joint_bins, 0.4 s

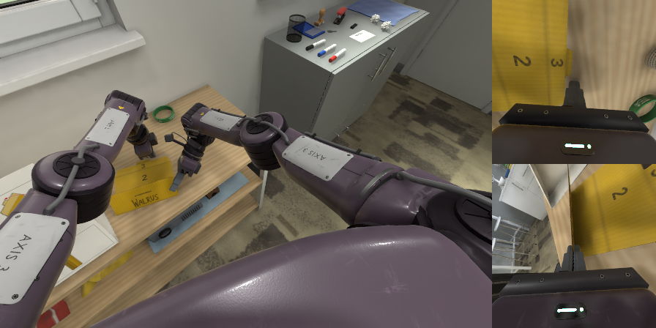R joints 69 -8 -109 18 -63 63 48, 511 81 28, -41 71 -57, 81 0 -59, 1. L joints 76 -9 -124 7 -60 23 29, 690 133 16, 17 0 -98, 98 -1 17, 0. Torso joints 710. Base. Camera 124 -26 649, 51 -21 -83, -37 -93 0

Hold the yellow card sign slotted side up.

128 128 128 128 127 127 129 0 128 128 128 128 128 128 128 1 128 128 128 128
